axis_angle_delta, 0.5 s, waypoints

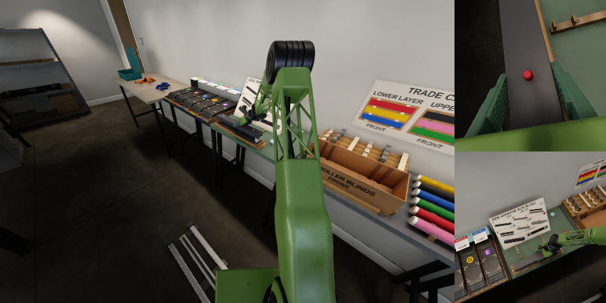R 1050 74 981, 55 49 -68, 67 -75 0, 57. Base. Camera 25 191 1558, 77 -3 -63, -4 -100 0

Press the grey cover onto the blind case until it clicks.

position: -0.1 -0.1 -1.0; gripper: 4.7
base: 0.0 0.0 0.0
